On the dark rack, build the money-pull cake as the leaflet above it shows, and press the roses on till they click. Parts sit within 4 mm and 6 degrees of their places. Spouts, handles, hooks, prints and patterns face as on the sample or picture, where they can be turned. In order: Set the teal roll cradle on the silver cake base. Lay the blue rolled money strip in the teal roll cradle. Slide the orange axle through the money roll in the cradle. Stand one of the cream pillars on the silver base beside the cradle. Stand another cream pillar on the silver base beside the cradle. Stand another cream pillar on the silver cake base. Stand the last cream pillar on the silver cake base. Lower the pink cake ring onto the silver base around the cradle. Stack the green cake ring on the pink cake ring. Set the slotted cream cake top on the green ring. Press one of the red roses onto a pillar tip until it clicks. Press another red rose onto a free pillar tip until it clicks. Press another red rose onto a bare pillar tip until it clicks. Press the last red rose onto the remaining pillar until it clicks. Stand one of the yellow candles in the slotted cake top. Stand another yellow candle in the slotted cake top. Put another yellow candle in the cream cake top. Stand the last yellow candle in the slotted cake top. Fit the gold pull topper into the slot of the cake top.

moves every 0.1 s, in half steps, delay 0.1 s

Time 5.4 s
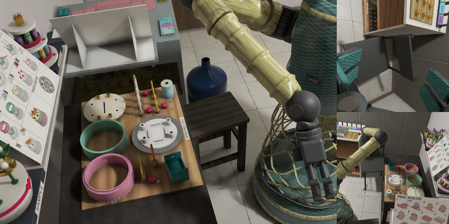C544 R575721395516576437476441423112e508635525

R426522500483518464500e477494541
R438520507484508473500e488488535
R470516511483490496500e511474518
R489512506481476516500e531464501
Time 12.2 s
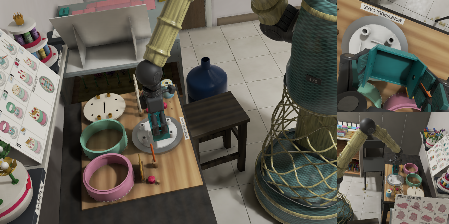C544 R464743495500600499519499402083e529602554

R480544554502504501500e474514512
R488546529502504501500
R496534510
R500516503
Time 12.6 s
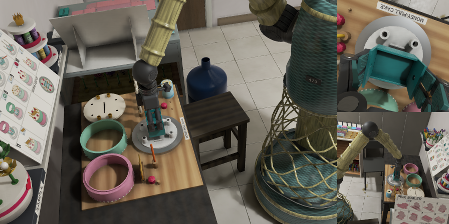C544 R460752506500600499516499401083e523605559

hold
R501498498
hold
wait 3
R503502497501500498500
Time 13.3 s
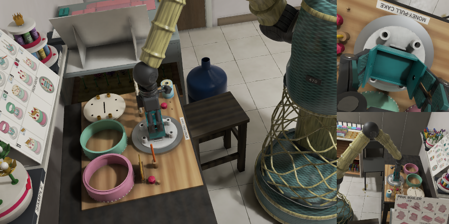C544 R460753506500600499516499401083e522606558

R504506495
R503508497
R501508498
R502508501
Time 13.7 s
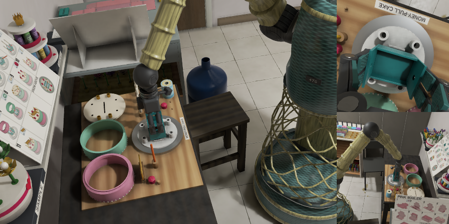C544 R461755505501600500516500401083e521606557

R500508500
R500510500
R500512500
hold
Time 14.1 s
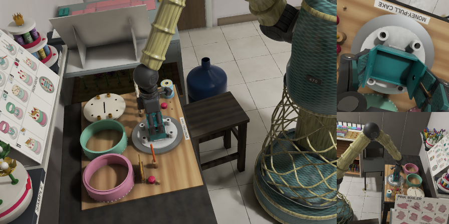C544 R461755505501600499516498401083e520607557

hold
hold
R500508500
R500502500
R500498500
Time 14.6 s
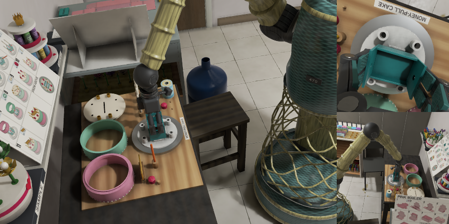C544 R461755505501600498516498401083e520607557

R500494500
R503494500
hold
hold
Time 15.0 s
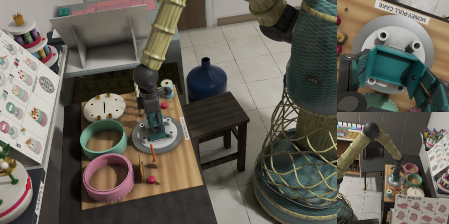C544 R461755505501600500516500401083e521606556

R500498500
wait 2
R500498500
hold
R500502500
R500506500
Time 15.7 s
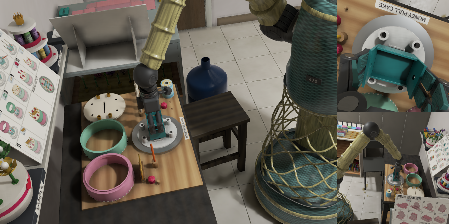C544 R461755505501600500516500401083e521606557

R500506500
R500506500
R503506500
R503504500
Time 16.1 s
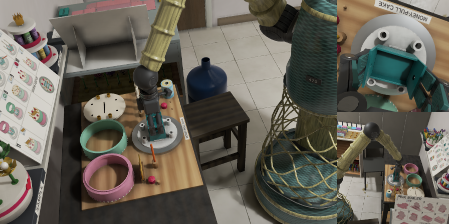C544 R460756505501600500516500401083e521607556

R500502500
R500500500
hold
hold
R500500500500498500512
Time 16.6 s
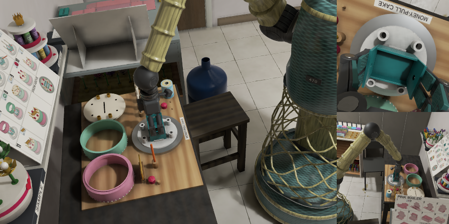C544 R461757505501600500516500401083e520607556

hold
hold
R501498498
hold
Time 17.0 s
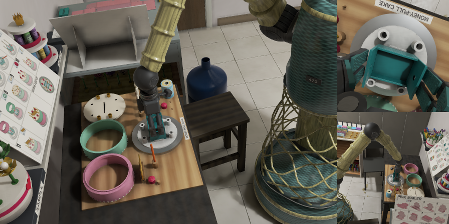C544 R460757505501600500517500401095e520607556

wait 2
R500492500
R500482500
R502464501
R503456500e514482523
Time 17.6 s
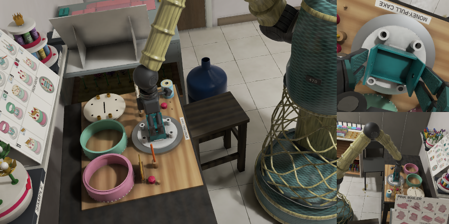C544 R460755505501600500517500401095e521607556

R501468498e497492534
Re477504541
Re469512545
Re468512546
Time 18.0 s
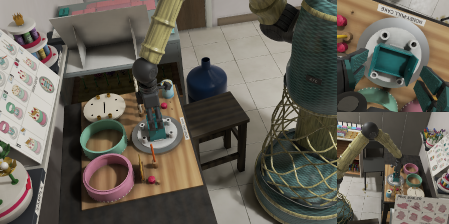C544 R461749505501600500517500401095e521605563

Re468514546
Re467516548
Re467520548
Re467522548
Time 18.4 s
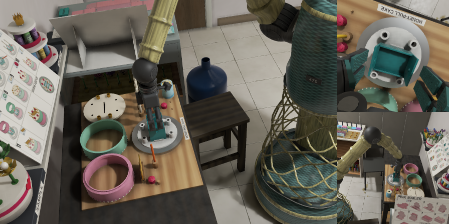C544 R461749505501600500517500401095e514608574

Re465524549
Re464526548
Re465530546
Re464532548
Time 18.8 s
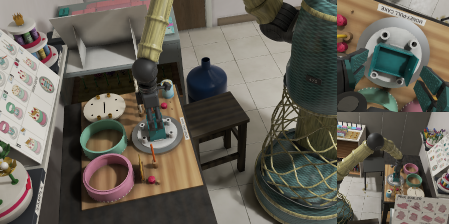C544 R461749505501600500517500401095e506613584

R502498504502504501471e475524542
R507486519506516508500e515488510
R512476535510530516500e557448478
R517468544513540522500e585428454
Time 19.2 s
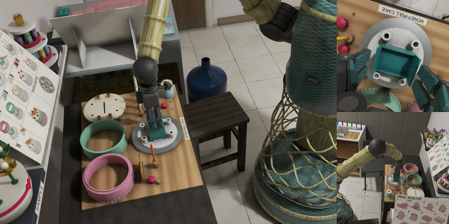C544 R461748507499600502511502401078e503616591

R519470551515544526500e599426435
R517480557515544526500
R517488560516546524500
R519494561517546526500
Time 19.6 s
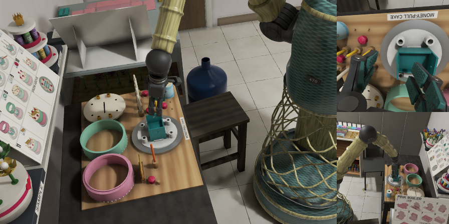C544 R464742518483598514479510403066e523601579

R521496561517546526500e590474396
R521498561516546524500e581486398
R520500562516544524500e576498394
R520502560517544526500e569510390
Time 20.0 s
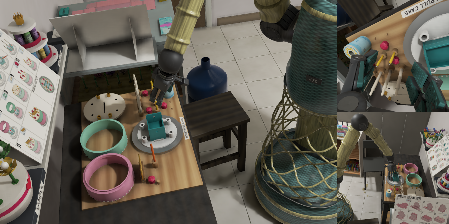C544 R468742532474591533444514418066e543594557

R521506558517546526500e557522388
R518516555516546524500e543536386
R516524551516544524500e528546392
R516524543514536520500
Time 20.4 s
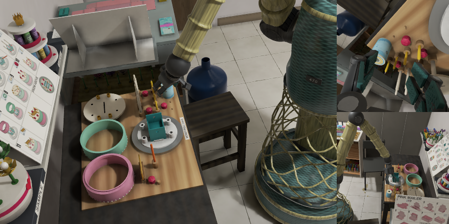C544 R473743545473580553418509444066e555599534

R512520535511530518500
R509514523508522512500e507536440
R505508512505512507500e508526457
R503504505
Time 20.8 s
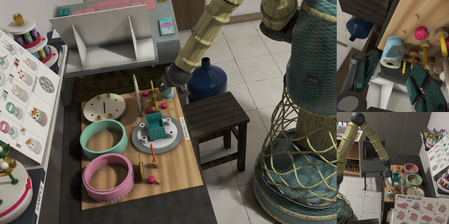C544 R475748553476572565406501465066e558607517

hold
hold
hold
hold
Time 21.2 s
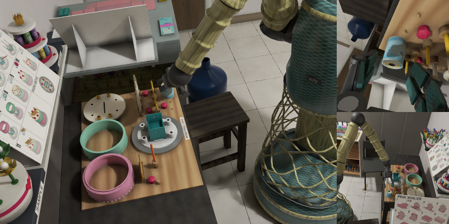C544 R475749554477571566406500467066e559609515

R500502500
R499510504
R498522506
R495540512501502498500
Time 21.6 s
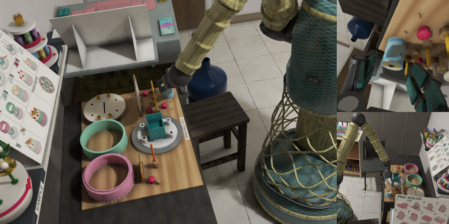C544 R475750554477571566406500467066e558610514

R496552517
R494550516e468536473
R497540513e476530479
R499528510e482522484
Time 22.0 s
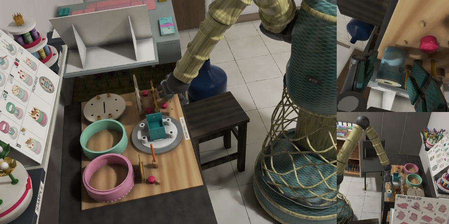C544 R474761558478571567405501468066e551617508

R499518507e489514488
R499508502e495506493
Re500502500
hold
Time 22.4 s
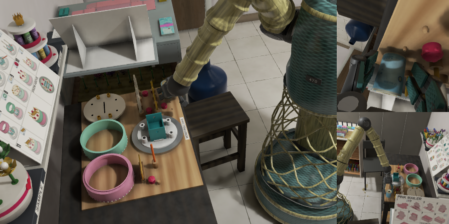C544 R474764559478571567405501468066e548621506

R502500501500500500476
R500500500
hold
hold
